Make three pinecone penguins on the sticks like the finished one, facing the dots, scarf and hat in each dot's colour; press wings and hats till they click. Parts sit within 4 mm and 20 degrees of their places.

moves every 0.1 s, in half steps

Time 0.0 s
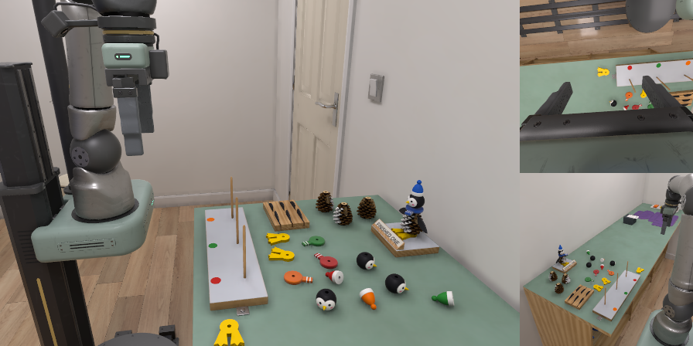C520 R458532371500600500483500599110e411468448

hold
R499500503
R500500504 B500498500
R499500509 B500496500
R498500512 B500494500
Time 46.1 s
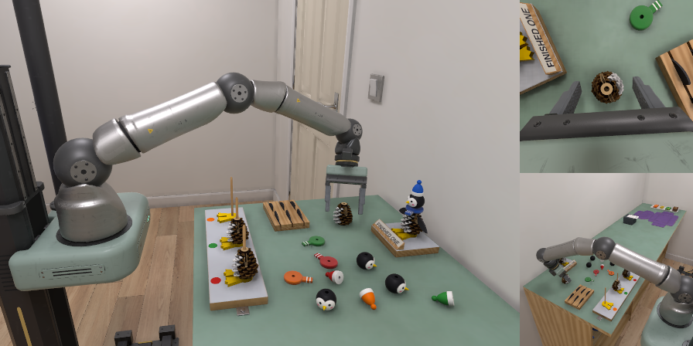C520 R560612470492589455402500518080e484528470

R500532500
R500514500
R500504500
hold
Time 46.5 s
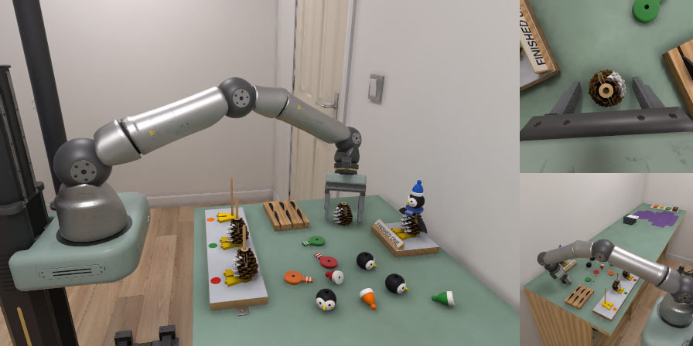C520 R560617470492589456402500518080e485530470

hold
R500500500500500500467
hold
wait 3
R500500500500500500493
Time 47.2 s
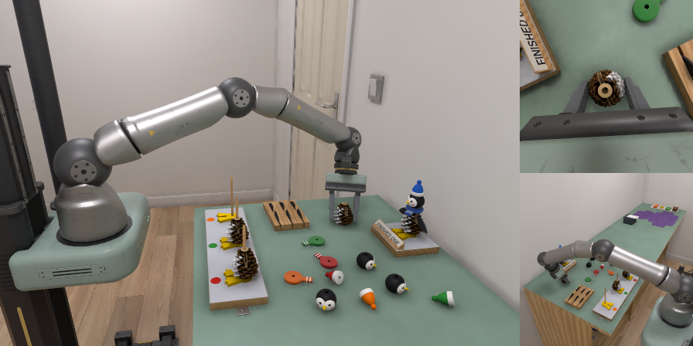C520 R560617470492589456402500518054e485530470

R493486499500500500504
R480460500
R454442500e460424508
R421438499
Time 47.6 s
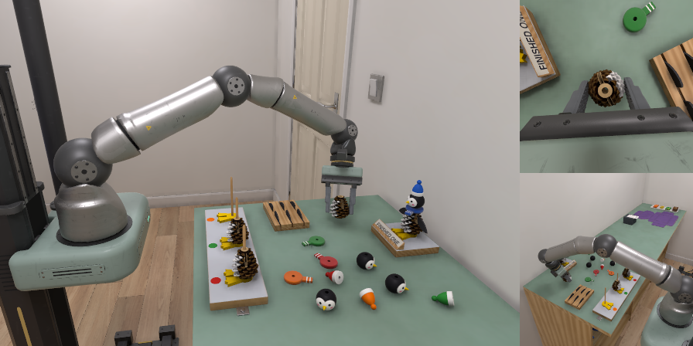C520 R555609470492589456402500517054e480521470

R399440497
R390442497
R388446497
R388446497
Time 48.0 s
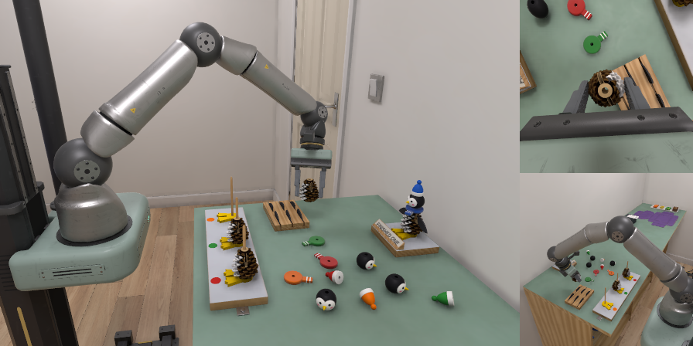C520 R531597469493589456401500517054e463497469

R390446497
R390446497
R391448498
R389448499
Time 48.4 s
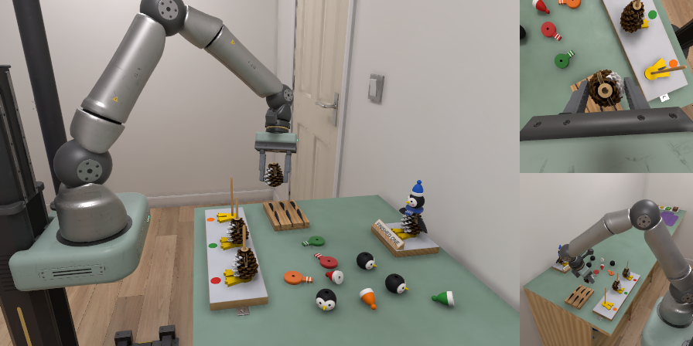C520 R507585469493589456402500517054e444481463

R391454498
R396464496
R416480496
R445496499
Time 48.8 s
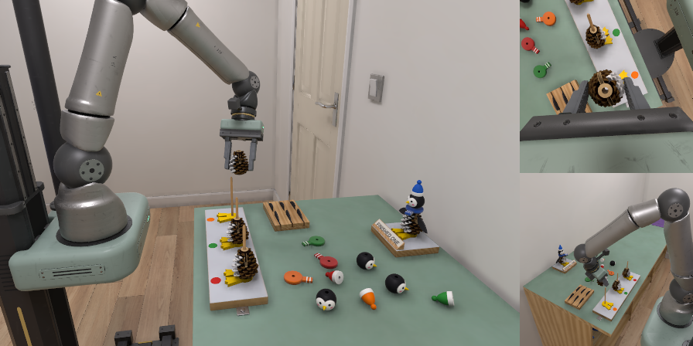C520 R485577468493589456401500517054e428472454

R470508502
R489510500
R498508501
hold
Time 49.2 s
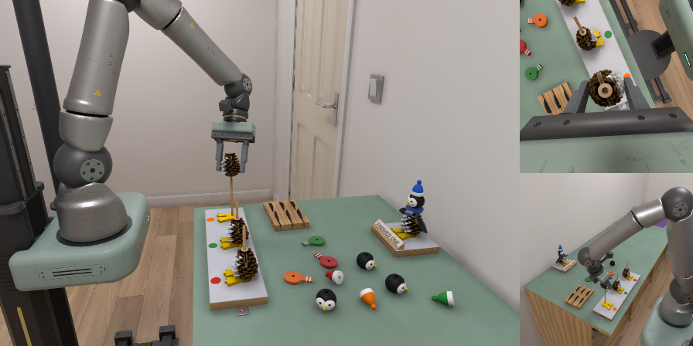C520 R481579468492589456402500518054e426471454

hold
hold
R503502501498502501500
R503506501
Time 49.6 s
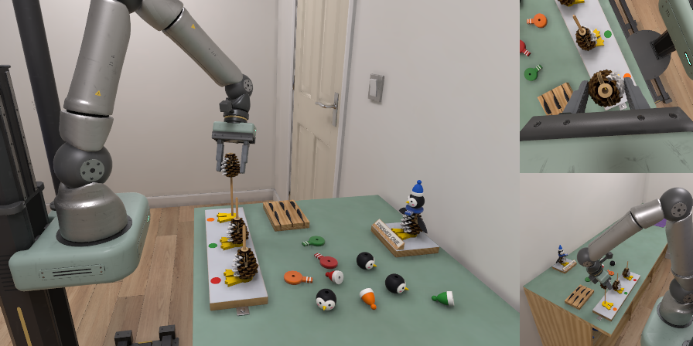C520 R481580468491589455402499518054e427472454

R503508501
R500506500
R500508500
R500512500
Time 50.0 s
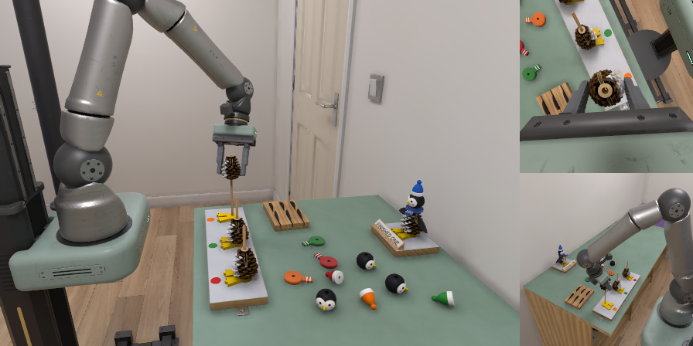C520 R481581468491589455402499518054e428472455

hold
hold
hold
R500530500
